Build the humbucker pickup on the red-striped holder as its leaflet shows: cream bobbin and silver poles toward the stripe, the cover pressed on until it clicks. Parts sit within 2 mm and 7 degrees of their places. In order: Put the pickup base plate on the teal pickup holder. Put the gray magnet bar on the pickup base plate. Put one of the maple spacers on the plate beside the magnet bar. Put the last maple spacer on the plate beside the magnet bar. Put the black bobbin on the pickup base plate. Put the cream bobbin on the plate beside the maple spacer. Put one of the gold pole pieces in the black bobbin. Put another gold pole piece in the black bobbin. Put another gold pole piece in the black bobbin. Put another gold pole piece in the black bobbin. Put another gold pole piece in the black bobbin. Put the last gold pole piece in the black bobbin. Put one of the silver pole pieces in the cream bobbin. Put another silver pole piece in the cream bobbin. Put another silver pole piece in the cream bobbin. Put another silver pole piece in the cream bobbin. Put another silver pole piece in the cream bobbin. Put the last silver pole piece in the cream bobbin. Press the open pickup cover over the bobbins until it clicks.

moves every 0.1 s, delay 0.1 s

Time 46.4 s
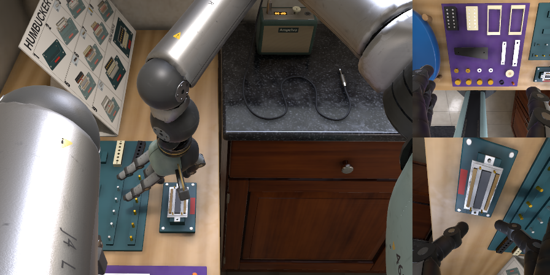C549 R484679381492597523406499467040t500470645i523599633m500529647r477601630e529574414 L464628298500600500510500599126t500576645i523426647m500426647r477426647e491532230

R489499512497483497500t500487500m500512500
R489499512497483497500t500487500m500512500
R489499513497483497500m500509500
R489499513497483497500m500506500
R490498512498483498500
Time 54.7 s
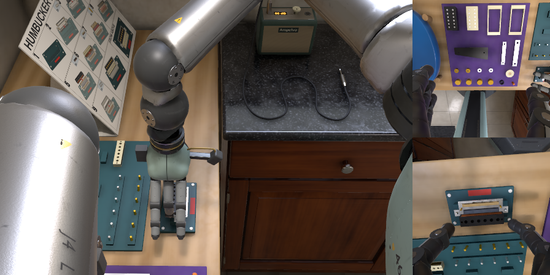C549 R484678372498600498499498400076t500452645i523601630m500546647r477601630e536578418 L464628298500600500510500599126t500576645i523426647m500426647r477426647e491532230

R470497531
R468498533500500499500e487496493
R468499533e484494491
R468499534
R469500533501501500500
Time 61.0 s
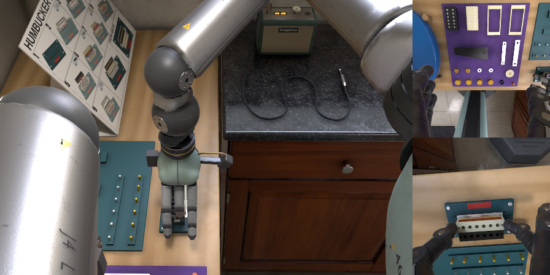C549 R489682370499600498499498400064t500457645i523586642m500539646r477582643e537579418 L464628298500600500510500599126t500576645i523426647m500426647r477426647e491532230

Rt500502500i500501499m500498500
Rt500499500i500501500m500501500
hold
Rt500499500m500501500
Rt500499500m500501500
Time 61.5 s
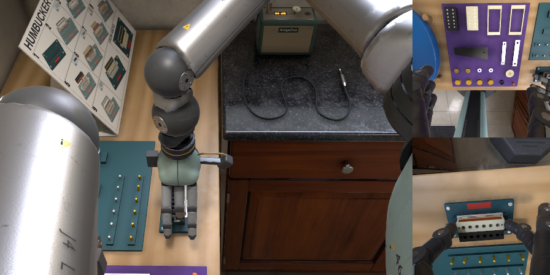C549 R489682370499600499499498400067t500456645i523585642m500541646r477582643e537579418 L464628298500600500510500599126t500576645i523426647m500426647r477426647e491532230

Rt500496500m500503500r500501499
Rt500494500i500506496m500505500r500507496
Rt500496500i500511492m500505500r500512493
Rt500498500i500509493r500512493
R501498499i500508494r500511493
R501494499i500507494r500509493
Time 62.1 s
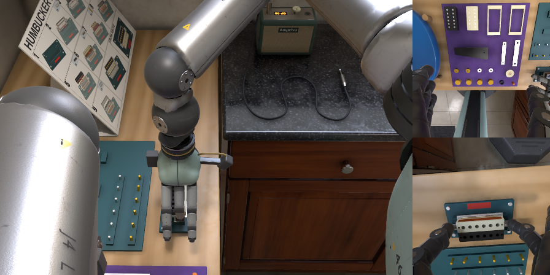C549 R489682370499600498499498400077t500451645i523595636m500546647r477592637e537579418 L464628298500600500510500599126t500576645i523426647m500426647r477426647e491532230

R500489498501501500500t500502500i500506494m500498500r500507494
R498489496501505500500t500506500m500494500
R495492494500510500500t500509500m500491500
R493496493499514500500t500511500m500489500
R492498492499517500500t500509500m500488500
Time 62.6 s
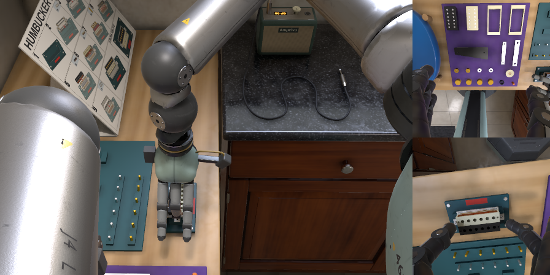C549 R488678369499600499491499400068t500455645i523598633m500542647r477599633e536578418 L464628298500600500510500599126t500576645i523426647m500426647r477426647e491532230

R491498491500518501500t500510500m500488500
R491497491500518501500t500511500m500488500e487496492
R491497491500518501500t500512500m500488500
R491498492500517501500t500512500m500488500
R492499492499517500500t500512500m500493500
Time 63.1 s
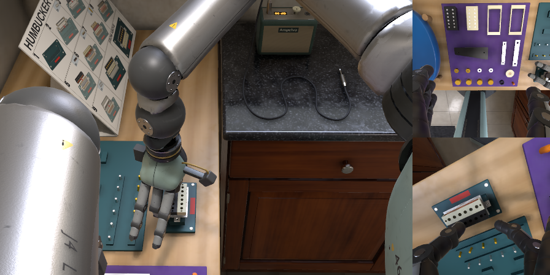C549 R483677365498600499459498409038t500469645i523598633m500525647r477599633e531577415 L464628298500600500510500599126t500576645i523426647m500426647r477426647e491533230

R492499491499518500500t500508500m500495500
R491499491500518501500t500506500m500496500
R491499491500518501500t500502499m500498499
R491499491500518500500t500505498i500503498m500492497r500502498
R491499491499518501500t500501500i500505496m500499500r500504496
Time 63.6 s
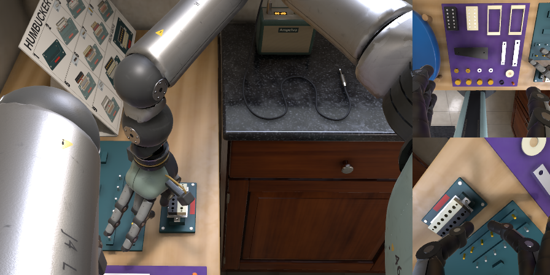C549 R477677361497600499431497427018t500481645i523598633m500516647r477599633e525578412 L464628298500600500510500599126t500576645i523426647m500426647r477426647e491533230

R491500491499517501500t500503499i500503497m500496499r500503497
R492501492500517501500t500504499i500498501m500495499r500501500e489499492
R492501492500518500500t500500501i500502498m500502501r500505496
R492501491500518500500t500501500i500503497m500500501
R492502491499518501500t500499501i500504496m500505502
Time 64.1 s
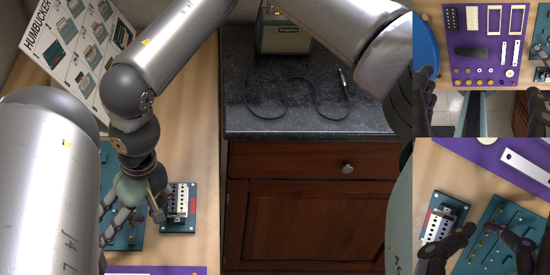C549 R472678357496600499411496454008t500484644i523597634m500510645r477598633e520578408 L464628298500600500510500599126t500576645i523426647m500426647r477426647e491533230

R492503492499517501500i500504496
R492504492500518501500
R492504492500518501500i500507494m500501500
R492504492500517501500
R493504493500516500500i500504496
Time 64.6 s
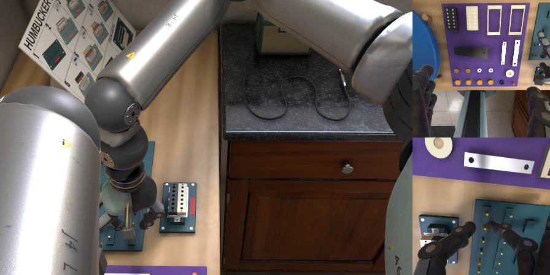C549 R467680352495600500401495487014t500483645i523598633m500515647r477602629e515581404 L464628298500600500510500599126t500576645i523426647m500426647r477426647e491533230

R497503495500510500500e493500494
hold
hold
hold
R500503500
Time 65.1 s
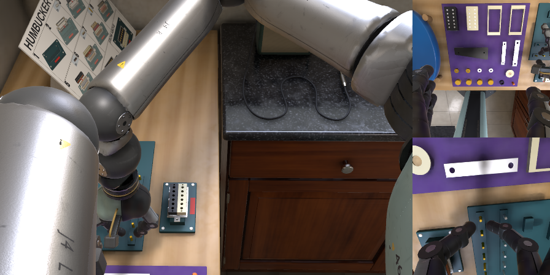C549 R465682351495600500400495502014t500483645i523602629m500515647r477602629e512581402 L464628298500600500510500599126t500576645i523426647m500426647r477426647e491532230

R500508500500500500500
R501510500
R501509499t500502500m500498500
R501505499t500505500m500495500
R501503499
